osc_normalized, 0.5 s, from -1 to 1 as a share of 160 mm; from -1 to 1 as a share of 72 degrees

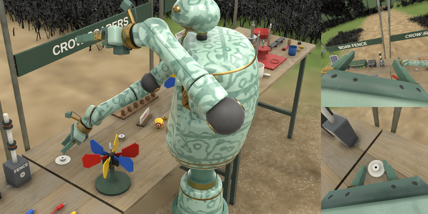R 603 -144 74, 68 13 -72, 18 -98 0, 48. L 348 257 736, 84 -45 -32, -55 -73 -42, 110. Base. Camera 117 1440 1221, 3 -86 -51, -100 -4 0

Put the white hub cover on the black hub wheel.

[0.006, 0.003, -0.110, 0.000, 0.000, 0.000, 0.13, 0.000, 0.000, 0.000, 0.000, 0.000, 0.000, -1.00, 0.000, 0.000, 0.000]
